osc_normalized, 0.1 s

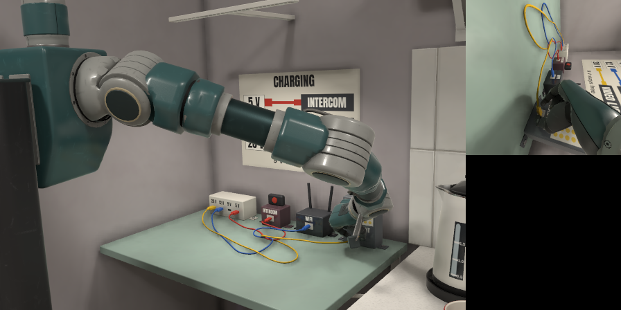R 572 -460 34, 67 -23 -70, 33 94 1, 12, tips 15 28 124, 15 66 126, 6 43 72, -10 40 65, -22 40 59. Base. Camera -595 -589 455, 92 36 -17, 35 -93 -5

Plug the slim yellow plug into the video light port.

[-0.027, 0.009, 0.001, 0.000, 0.000, 0.000, 0.75, 0.000, 0.000, 0.000, 0.000, 0.000, 0.000, 0.000, -0.001, 0.008, 0.000, 0.000, 0.000, 0.000, 0.000, 0.000, 0.000, 0.000, 0.000]
